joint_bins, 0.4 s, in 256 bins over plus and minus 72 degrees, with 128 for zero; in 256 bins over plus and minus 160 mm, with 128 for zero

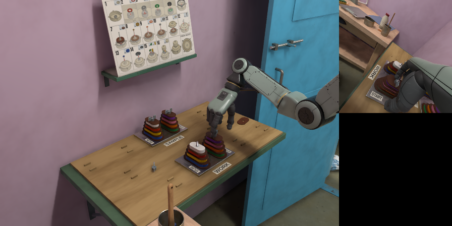R joints -8 27 79 38 -105 -84, 584 189 121, 0 0 -100, -21 98 0, 48, tips 19 9 149, 22 99 151, 8 52 89, -13 49 79. Torso joints 778. Base. Camera -330 842 777, 81 -37 -46, -43 -90 -2

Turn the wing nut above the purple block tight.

128 131 123 128 129 127 114 128 128 128 127 130 127 128 128 128 128 128 128 128 128 128 128
